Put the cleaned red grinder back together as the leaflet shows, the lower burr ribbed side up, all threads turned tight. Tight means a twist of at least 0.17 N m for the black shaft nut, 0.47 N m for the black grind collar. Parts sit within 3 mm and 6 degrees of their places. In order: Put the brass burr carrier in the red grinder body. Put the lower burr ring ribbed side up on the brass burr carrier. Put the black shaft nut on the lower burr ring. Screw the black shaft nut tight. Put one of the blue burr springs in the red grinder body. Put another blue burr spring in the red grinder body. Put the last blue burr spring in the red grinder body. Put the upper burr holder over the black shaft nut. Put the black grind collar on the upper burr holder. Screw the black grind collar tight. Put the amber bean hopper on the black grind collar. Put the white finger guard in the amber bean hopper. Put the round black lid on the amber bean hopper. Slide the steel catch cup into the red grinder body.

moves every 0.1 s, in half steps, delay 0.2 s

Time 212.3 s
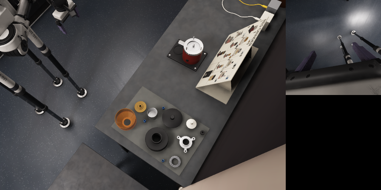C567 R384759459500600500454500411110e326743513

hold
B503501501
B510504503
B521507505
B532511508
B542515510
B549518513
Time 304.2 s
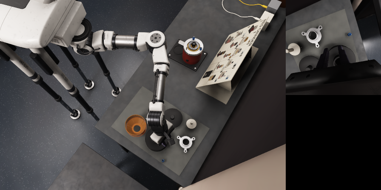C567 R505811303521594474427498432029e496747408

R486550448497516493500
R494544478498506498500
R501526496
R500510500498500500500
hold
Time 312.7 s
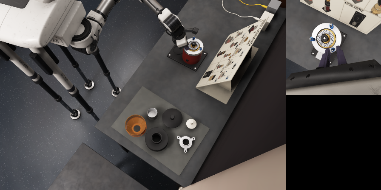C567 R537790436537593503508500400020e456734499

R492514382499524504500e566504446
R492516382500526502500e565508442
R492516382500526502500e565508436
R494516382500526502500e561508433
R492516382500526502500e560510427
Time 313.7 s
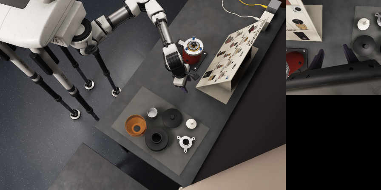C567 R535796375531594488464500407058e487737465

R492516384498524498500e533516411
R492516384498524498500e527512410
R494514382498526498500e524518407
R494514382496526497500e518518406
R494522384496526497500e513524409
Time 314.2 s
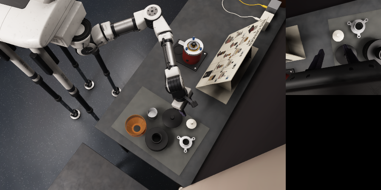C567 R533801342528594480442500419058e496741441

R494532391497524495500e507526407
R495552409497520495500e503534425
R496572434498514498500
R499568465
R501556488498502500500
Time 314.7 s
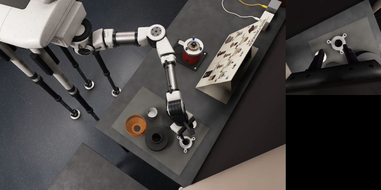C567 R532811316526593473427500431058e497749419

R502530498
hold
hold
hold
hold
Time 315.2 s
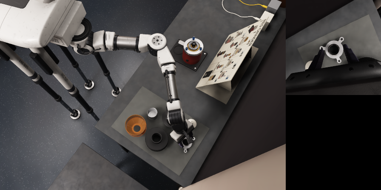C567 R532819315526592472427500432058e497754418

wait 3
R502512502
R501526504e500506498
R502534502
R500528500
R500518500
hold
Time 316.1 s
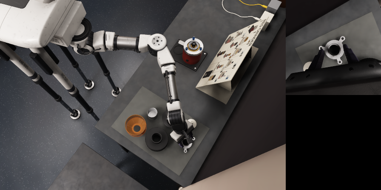C567 R532825315526592472427500432058e497756418

hold
R500498500500500500460
R500500500500500500460
R500500500500500500460
hold
R500500500500500500460
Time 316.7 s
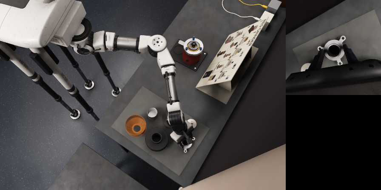C567 R532825315526592472427500432046e497757418

R500500500500500500460
R500500500500500500490
R500500500500500500490
R500500500500500500490
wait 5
R500478500
R502452502
R503424515500498500500
R503412535502492500500
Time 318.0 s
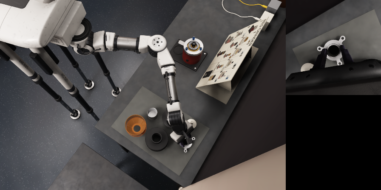C567 R532821315526592472427500432041e497755418

R509420563502484502500e499444553
R512440588501480504500e497452571
R514460607503476505500e495468585
R513468611503474505500e490476588
R513476613502472502500e484476587
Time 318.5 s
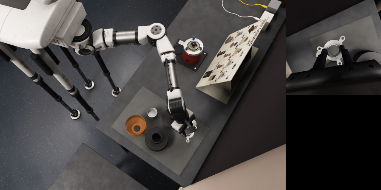C567 R534804330527593476435499424041e497744433

R515476614502472502500e480480584
R517472614502472502500e477480581
R515474614502472502500e471476582
R515476614502474502500e467478579
R515474614502474502500e464480574
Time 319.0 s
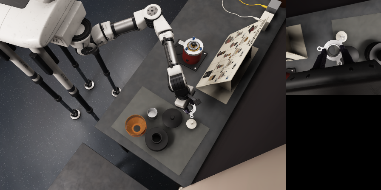C567 R538797362530594485458499409041e491738456

R515474614502472500500e460480573
R515472612502472500500e459482567
R515472612502472498500e455482566
R515474612502472498500e454484562
R515474612500474498500e451484559
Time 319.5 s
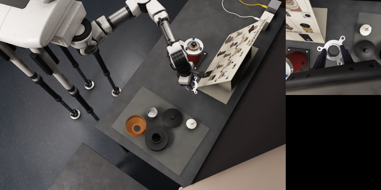C567 R541791388532594493479500402041e481734474

R515472612500474498500e449486557
R513474613500474498500e448486552
R515474614500472498500e449488549
R515472612501472496500e450488543
R516474610501474496500e453492539
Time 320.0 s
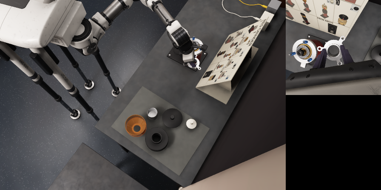C567 R544784418535594501502501400041e467730489

R513490605501476496500e456498536
R513508593499478496500e463508531
R508526559501484496500e477512520
R503534525
R501524506
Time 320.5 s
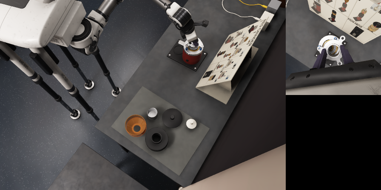C567 R548782444537593509524500403041e457731497

R500510502
hold
hold
R498508498
R498518498500498500500
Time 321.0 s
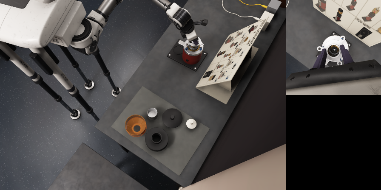C567 R548787446537592510526500403041e457732497

R498526500
R500524500
R500520500
R500514500
R500508500
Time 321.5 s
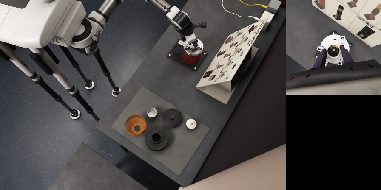C567 R548792446537592511527500404041e458736498

hold
hold
R500502500500500500511
hold
hold
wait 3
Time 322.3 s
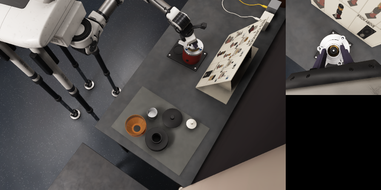C567 R548793446537592510526500404050e458736498

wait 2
R500478500e498484498
R499458496e497472495
R487450473502504502500e504468489
R475462444503510507521e516474481
R464484417502514509500e528480473
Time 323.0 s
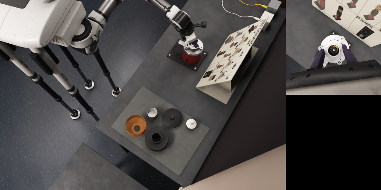C567 R547787444537593510526501403052e458732497

R457508403502514511500e538490467
R454520398504516511500e545496460
R454522396504516511500e548498455
R456522397502516511500e549500451
R456522399502516511500e547500451
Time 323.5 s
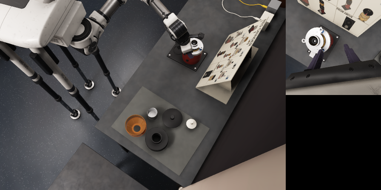C567 R537787422530595509514505401074e468729488

R454522398502518511500e548504445
R454520398502518511500e550506439
R454520398500516510500e548510435
R456520397500516510500e547510430
R456522399500516510500e544510425
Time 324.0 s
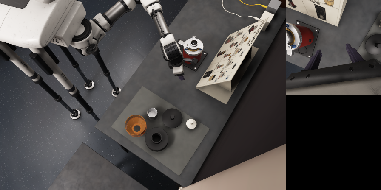C567 R526792395523597507498507400073e481730473

R456520399500518510500
R454520398500518510500
R454520398500516508500e536518416
R454522398500516508500e531514410
R456520397500518510500e525514409
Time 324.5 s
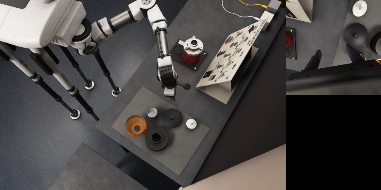C567 R515798369515599504482507402073e491734452

R456520397498518510500e521522410
R456520399498516508500e515522407
R454520398498516508500e510522404
R454520398498518510500e505526407
R457520403498518510500e500526412
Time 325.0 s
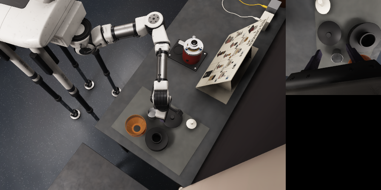C567 R504803342507600502468505406073e497739427

R461518412496514507500e495520417
R471522435497510505500
R483524462498506502500
R495516485
R499506496
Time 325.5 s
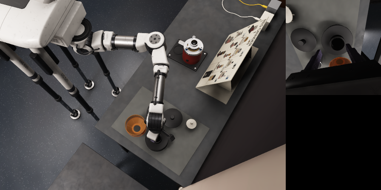C567 R494809320500600500456500410073e496744409

hold
hold
R500514500
R498526500
R498532500
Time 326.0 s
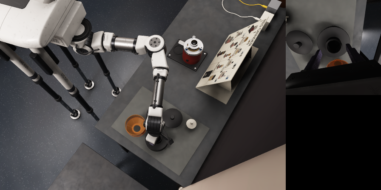C567 R494811319501600500455500411073e496745409

R498530500
R500528500
R500526500e500506500
hold
R500504500
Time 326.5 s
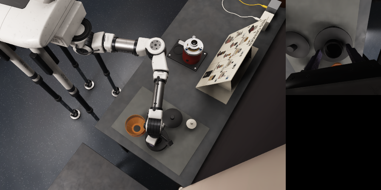C567 R493819319501600500455500411073e496749408

hold
R500500500500500500460
R500500500500500500460
R500500500500500500460
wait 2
R500500500500500500460
R500500500500500500490
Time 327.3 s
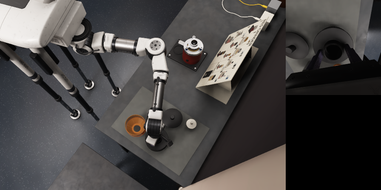C567 R493819319501600500455500411056e496749408

R500500500500500500490
R500500500500500500490
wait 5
R504478499
R507452497
R511420494
R515404497500498500500e496452499
R526402520500488500500e498446520
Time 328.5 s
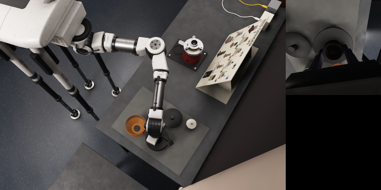C567 R495810319501600500455500411056e496746408

R532416550500478500500e502456549
R537444577500468502500e504470577
R538466590500462502500e502476586
R539478596502460500500e499482592
R539480598502460500500e494482587
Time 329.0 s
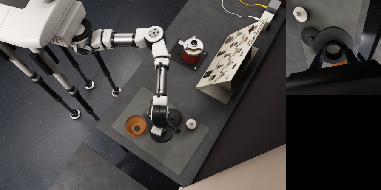C567 R503792332500600499476499403056e496735422

R539480596500460500500e489484590
R539480596500462500500e486488587
R539478596500462500500e480484584
R539480596502460500500
R539480596500460500500
